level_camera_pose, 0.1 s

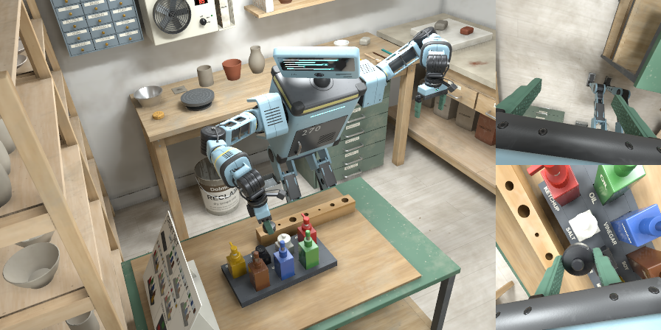R -39 1079 1139, 21 98 4, 16 1 -99, 45. L 657 960 1627, 0 100 0, -92 0 -39, 110. Base. Camera 1238, -6 58 81, 99 10 0
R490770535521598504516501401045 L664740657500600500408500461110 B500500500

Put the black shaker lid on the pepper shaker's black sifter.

R483773525520598504517501401036
